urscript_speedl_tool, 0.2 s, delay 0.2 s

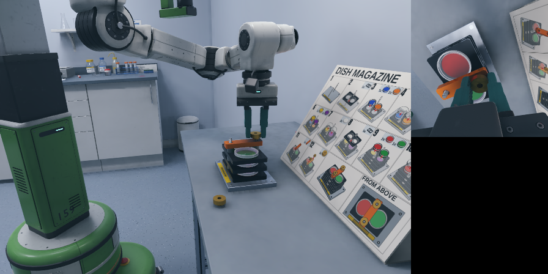R 119 218 682, 0 100 0, 99 0 -10, 27. Base. Camera 333, -1 31 95, 100 4 0

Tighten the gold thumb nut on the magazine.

speedl(in_tool([0.001, 0.000, -0.002, 0.00, 0.01, 1.08]), a=5)
rq_move(209)
set_base([0.000, 0.000, 0.00])
